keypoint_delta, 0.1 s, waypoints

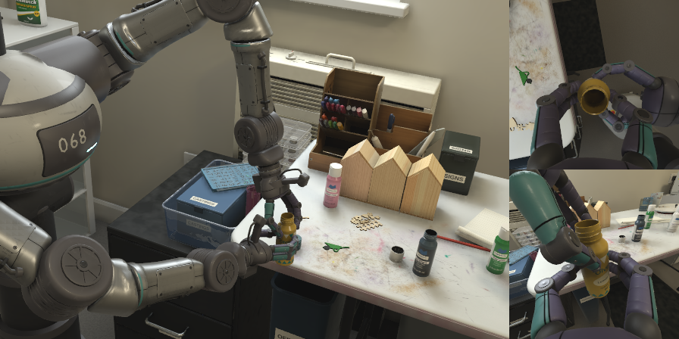R 86 553 777, 67 14 72, 73 0 -68, 25, tips 0 -18 95, 8 18 96, -8 18 96. L 89 536 783, 33 91 -27, -63 0 -77, 26, tips 0 19 95, 8 -18 97, -8 -19 97. Camera 660, 3 48 88, 100 -7 0

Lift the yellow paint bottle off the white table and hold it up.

R500501500511499490490499510t500532480i500472486m500471486 L500499500491501488508502512t500508500i500490500m500491500
